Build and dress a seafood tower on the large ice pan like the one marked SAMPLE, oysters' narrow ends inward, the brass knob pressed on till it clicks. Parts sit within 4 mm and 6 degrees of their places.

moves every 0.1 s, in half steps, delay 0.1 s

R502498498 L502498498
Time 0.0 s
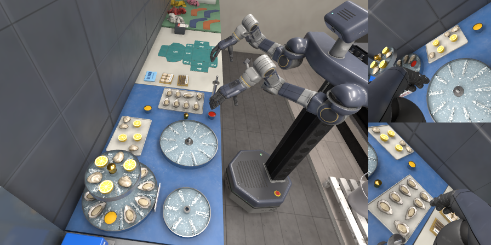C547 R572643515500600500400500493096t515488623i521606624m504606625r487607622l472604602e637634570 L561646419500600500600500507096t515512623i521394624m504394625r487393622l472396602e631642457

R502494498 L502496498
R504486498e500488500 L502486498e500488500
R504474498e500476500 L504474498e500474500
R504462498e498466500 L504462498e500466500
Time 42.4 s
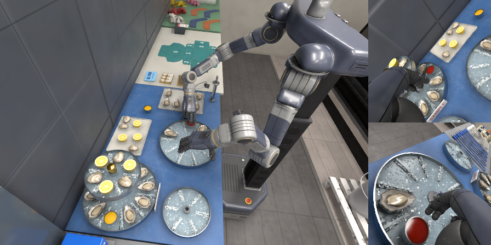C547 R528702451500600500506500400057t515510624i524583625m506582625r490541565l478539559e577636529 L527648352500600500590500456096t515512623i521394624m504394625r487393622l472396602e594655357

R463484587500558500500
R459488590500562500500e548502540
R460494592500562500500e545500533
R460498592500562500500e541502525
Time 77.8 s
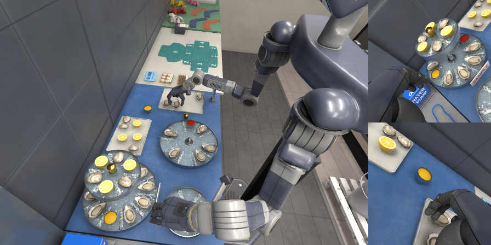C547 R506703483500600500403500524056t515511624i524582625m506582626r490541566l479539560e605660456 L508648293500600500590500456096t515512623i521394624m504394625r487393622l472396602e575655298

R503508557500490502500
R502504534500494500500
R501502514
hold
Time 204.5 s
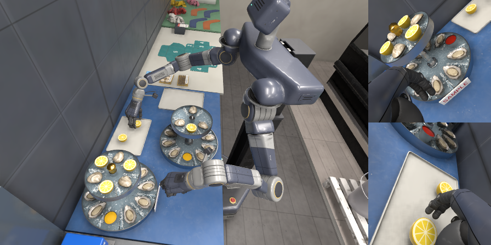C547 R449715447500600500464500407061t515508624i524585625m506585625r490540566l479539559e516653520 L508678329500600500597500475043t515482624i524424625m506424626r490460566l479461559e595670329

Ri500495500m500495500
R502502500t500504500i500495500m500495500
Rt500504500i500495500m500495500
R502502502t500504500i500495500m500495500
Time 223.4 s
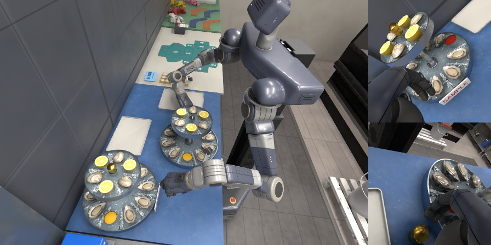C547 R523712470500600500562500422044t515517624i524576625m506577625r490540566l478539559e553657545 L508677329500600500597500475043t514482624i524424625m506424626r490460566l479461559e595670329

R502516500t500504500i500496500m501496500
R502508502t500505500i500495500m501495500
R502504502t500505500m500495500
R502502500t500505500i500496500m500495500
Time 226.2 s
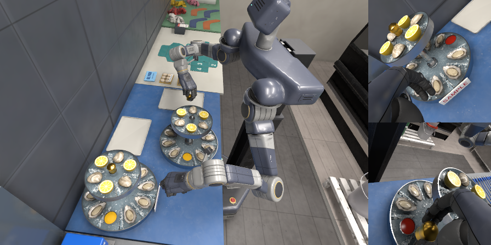C547 R524669460500600500554500416023t515526624i523564625m506565625r490542557l478542551e535641546 L508677329500600500597500475043t515482624i524424625m506424626r490460566l479461559e595670329

R507450419498524500500e431460460
R508466407500528500500e427456450
R508478401500530500500e426454436
R506486401498530500500e434458432
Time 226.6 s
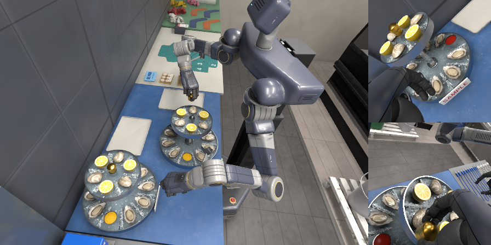C547 R524658445500600500541500409023t515526624i523564625m506565625r490542556l478542551e519631537 L508677329500600500597500475043t514482624i524424625m506424626r490460566l479461559e595669329

R507496411498526500500e444464431
R505504426498522500500e458470436
R503506448498516500500
R502506472498510502500
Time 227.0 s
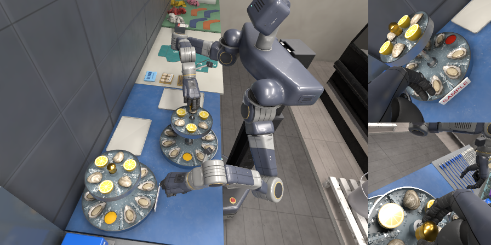C547 R526656422501600501520500402023t515526624i523564625m506565625r490542556l478542551e506622521 L508678329500600500597500475043t515482624i524424625m506424626r490460566l479461559e595670329

R501506490
hold
hold
hold
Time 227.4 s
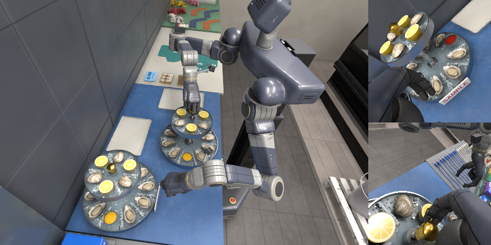C547 R526657418500600500516500401023t515526624i523564625m506565625r490542556l478542551e504621518 L508678329500600500597500475043t515482624i524424625m506424626r490460566l479461559e595669329

hold
R502500502500502500500t500514497i500494499r500501500
R502500504
hold
hold
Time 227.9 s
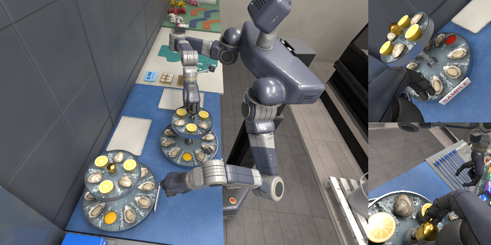C547 R526657418500600500515500401023t515527624i524564625m506565625r490543556l478542551e504621518 L508678329500600500597500475043t514482624i524424625m506424626r490460566l479461559e595669329

hold
R504510502
R506518500
R504516500
R502512502
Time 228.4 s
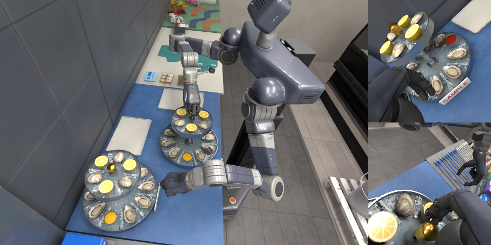C547 R526660418500600500515500401022t515527624i524564625m506565625r490543556l478542551e504622518 L508678329500600500597500475043t515482624i524424625m506424626r490460566l479461559e595669329

R502510502
R502510502
R502510502
R502510502
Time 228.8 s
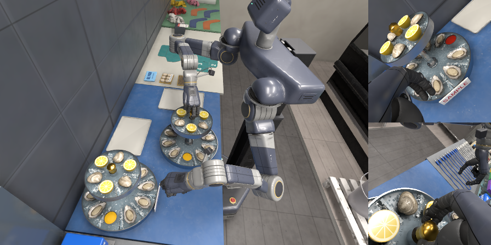C547 R526662418500600500515500401022t514527624i524564625m506565625r490543556l478542551e505624518 L508678329500600500597500475043t514482624i524424625m506424626r490460566l479461559e595669329

hold
hold
hold
R502502502t500507498i499497499m500496499
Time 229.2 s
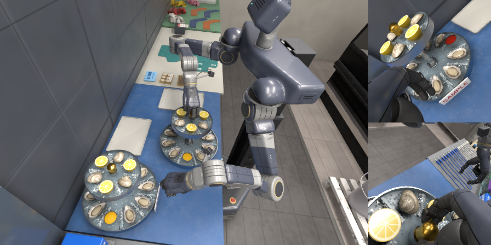C547 R526664418500600500515500401022t514527624i524564625m506565625r490543556l478542551e505625518 L508678329500600500597500475043t514482624i524424625m506424626r490460566l479461559e595669329

Rt500501500i500499500m500499500
Rt500499500i500502500m500501500
Rt500498500i500503500m500503500
R500496504t500497500i500504500m500504500
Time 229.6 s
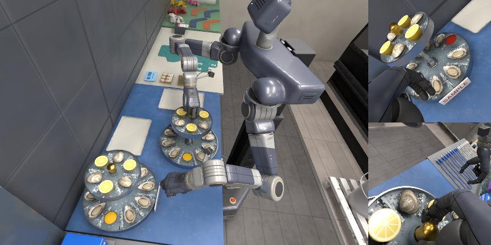C547 R526664417500600500515500401025t514525625i524565625m506566626r490543556l478542551e505625518 L508678329500600500597500475043t514482624i524424625m506424626r490460566l479461559e595669329

R500490504t500493500i500508500m500508500r500499502l500499501
R500484502t501495500i500507500m500506500r500499504l500500503
R502478502t501507500i500495500m500494500r500498509l501498508
R502474502t501515500i500488500m500487500l501498507e496484500
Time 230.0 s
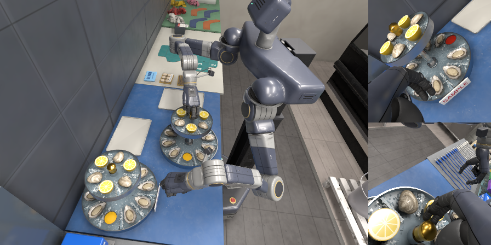C547 R526662418500600500515500401038t514520625i524572625m506573626r490542558l478541552e505624518 L508678329500600500597500475043t515482624i524424625m506424626r490460566l479461559e595669329

R502474502t500514500i500488500m500487500e498478496
R502478504t500504498i499499499m500498498
R502484504t501503498i499501499m500500498r500500499l500500499
R502492504t501509497i499495499m500495498r500500498
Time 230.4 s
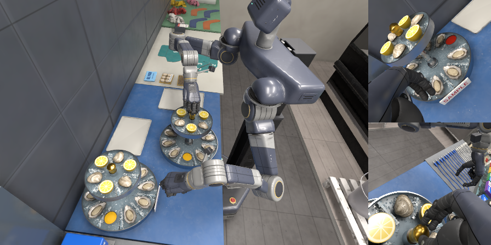C547 R526657418500600500515500401013t515533624i524561625m506561625r490540566l479539559e504620518 L508677328500600500597500474043t514482624i524424625m506424626r490460566l479461559e595669329

Rt500499501i500498501m500498501r500500501l500500501
Rt499499502i500497501m500497501
R502502502t499499502i500497501m500498501
R504506502t501510497i499494498m500495498r500500499l501500499
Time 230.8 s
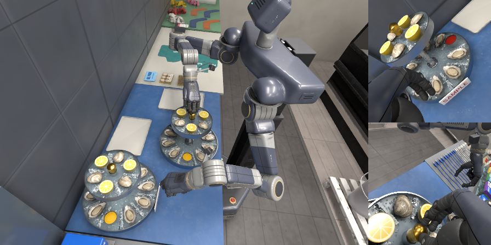C547 R526656418500600500515500401009t515536623i523560625m506560625r490540565l478539559e504620518 L508678329500600500597500475043t515482624i524424625m506424626r490460566l479461559e595669329

R504508502t504530487i498484494m499485493r500500497l501500497
R502510502t500499500i501501500m500500501r501500500l501500500
R500514504r500500501l500500501
R500520506t499490504i500503501
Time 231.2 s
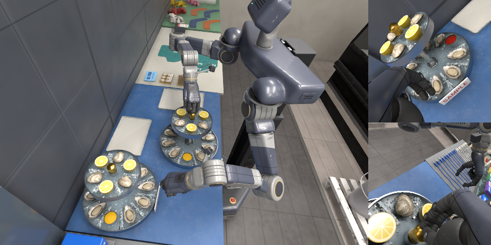C547 R526657418500600500515500401000t516546621i524554624m505552623r490540564l479539558e504621518 L508677329500600500597500475043t514482624i524424625m506424626r490460566l479461559e595669329

R500528508t499489504m501506503
R500534508t498487504m501507503
R500538508t498485505m501508504
R500538506t498483505m501508504
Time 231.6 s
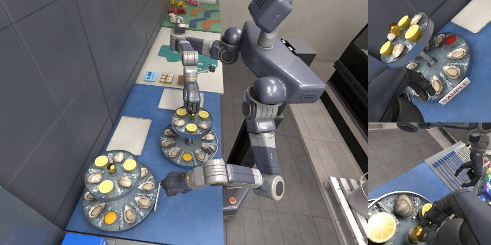C547 R526658418499600498515498401000t516546621i524557625m506552623r490540566l479539559e505622519 L508677329500600500597500475043t514482624i524424625m506424626r490460566l479461559e595669329

Rt497481506m501509505
Rt497479506m501510505
Rt497477506m501511506
Rt496475506m501511506
Rt496473506m501512506
R500536506t496471506m501513506
R500528506t496470506m501514507
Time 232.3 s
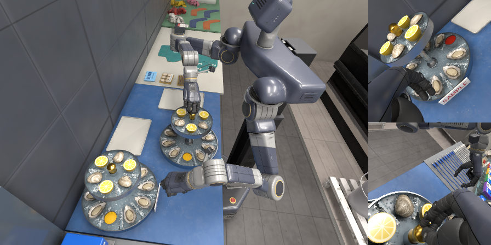C547 R526658418499600498515498401000t516545622i524557625m506553623r490540566l479539559e505622519 L508677329500600500597500475043t514482624i524424625m506424626r490460566l479461559e595669329

R498516504t496469506m501515507
R498506504t497469505m501515506
R500502506t498470502i500503500m500501498
R500500508t499466498i500512500m499503496
